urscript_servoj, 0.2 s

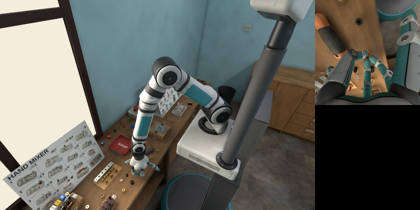R joints -45 43 123 0 13 -63, 347 284 31, 0 0 -100, -31 95 0, 10, tips 0 -12 147, 104 -34 137, 8 11 147, -8 11 147, -104 -34 137. Torso joints 742. Base. Camera -23 723 958, 41 -69 -60, -85 -52 2
servoj([-0.7786, 0.7578, 2.1532, -0.0049, 0.2289, -1.1028])
rq_move(239)
set_thumb([0.000, -0.012, 0.147])
set_index([0.104, -0.034, 0.137])
set_middle([0.008, 0.011, 0.147])
set_ring([-0.008, 0.011, 0.147])
set_little([-0.104, -0.034, 0.137])
set_torso([0.742])
set_base([0.000, 0.000, 0.0000])

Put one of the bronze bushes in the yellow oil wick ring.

servoj([-0.7784, 0.7067, 2.1719, -0.0041, 0.2617, -1.1037])
rq_move(255)
set_thumb([0.000, -0.009, 0.146])
set_middle([0.006, 0.008, 0.146])
set_ring([-0.006, 0.009, 0.146])
set_little([-0.107, -0.035, 0.134])
set_base([0.000, 0.000, -0.0001])
